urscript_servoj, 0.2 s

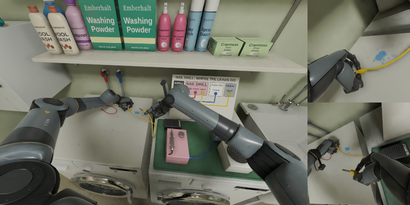R joints 62 19 -57 84 78 -67 105, 536 195 159, -49 76 -43, 59 -7 -80, 0, tips 22 40 124, 25 64 123, 6 44 75, -13 41 67. L joints 55 63 -93 49 -25 23 118, 678 414 -1, 4 -2 -100, -96 29 -5, 2, tips 17 -32 107, 25 -56 108, 6 -44 70, -13 -40 62. Torso joints 715. Base. Camera 130 26 627, 71 23 -66, 31 -95 0
servoj([1.0862, 0.3349, -1.0020, 1.4665, 1.3646, -1.1749, 1.8342]) # right
rq_move(255) # right
set_thumb([0.022, 0.040, 0.124]) # right
set_index([0.025, 0.064, 0.123]) # right
set_middle([0.006, 0.044, 0.075]) # right
set_ring([-0.013, 0.041, 0.067]) # right
servoj([0.9649, 1.0947, -1.6273, 0.8633, -0.4291, 0.3949, 2.0650]) # left
rq_move(251) # left
set_thumb([0.017, -0.032, 0.107]) # left
set_index([0.025, -0.056, 0.108]) # left
set_middle([0.006, -0.044, 0.070]) # left
set_ring([-0.013, -0.040, 0.062]) # left
set_torso([0.715])
set_base([0.000, 0.000, 0.0000])

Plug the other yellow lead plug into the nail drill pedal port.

set_thumb([0.025, 0.057, 0.117]) # right
set_index([0.024, 0.051, 0.119]) # right
set_middle([0.006, 0.044, 0.074]) # right
set_ring([-0.013, 0.040, 0.066]) # right
servoj([0.9729, 1.1035, -1.6327, 0.8731, -0.4336, 0.3955, 2.0738]) # left
rq_move(255) # left
set_thumb([0.018, -0.038, 0.105]) # left
set_index([0.025, -0.051, 0.105]) # left
set_middle([0.006, -0.044, 0.068]) # left
set_ring([-0.013, -0.040, 0.060]) # left
set_base([0.000, 0.000, 0.0001])
